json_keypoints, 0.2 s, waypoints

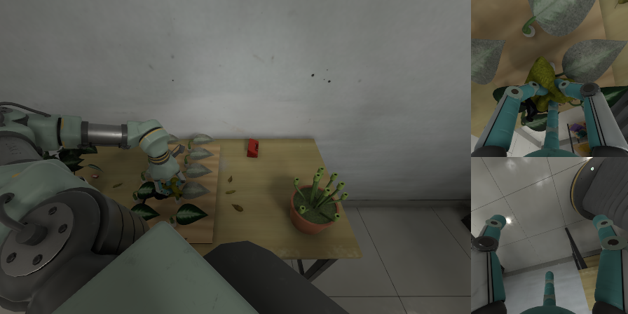R 252 -430 201, 0 0 -100, 16 99 0, 142, tips 0 -82 147, 71 41 147, -71 41 147. L 255 497 113, 0 0 -100, 64 -77 0, 10, tips 0 15 144, 4 -8 141, -15 0 143. Base. Head 40 46. Camera 84 52 704, 53 44 -72, 64 -77 0
{"right": {"points": [251.8, -430.4, 320.7, 238.5, -510.0, 200.5, 265.3, -350.2, 200.9], "thumb": [0.0, -81.8, 146.7], "index": [70.7, 40.8, 146.7], "middle": [-70.7, 40.8, 146.7]}, "left": {"points": [255.5, 497.0, 233.3, 264.7, 485.5, 113.2, 245.4, 508.5, 113.3], "thumb": [0.0, 14.7, 144.4], "index": [3.9, -8.2, 141.3], "middle": [-15.3, -0.3, 142.7]}, "base": [0.0, 0.0, 0.000], "head": [0.698, 0.806]}

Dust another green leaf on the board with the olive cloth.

{"right": {"points": [251.6, -430.6, 320.6, 238.4, -510.2, 200.3, 265.1, -350.3, 200.8]}, "left": {"points": [281.9, 465.1, 235.0, 298.8, 444.3, 115.0, 264.8, 485.1, 114.9], "thumb": [0.0, -17.6, 120.6], "index": [-24.1, 13.8, 110.1], "middle": [25.3, 14.4, 107.6]}}
